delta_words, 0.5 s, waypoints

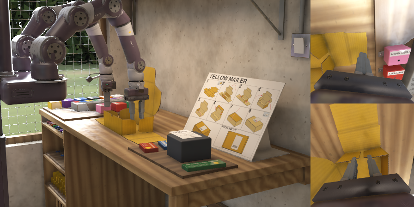R -81 387 1870, 0 100 0, -90 0 -44, 32. L -242 389 2181, 0 100 4, -20 -4 98, 0. Base. Camera 1316, 0 17 98, 100 0 0

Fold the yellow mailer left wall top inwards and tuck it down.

R right 1 down 10 away 1 tipaway 0 open 2 L left 6 down 46 away 40 tipaway 1 ccw 10 tipleft 1 open 1 B500500500
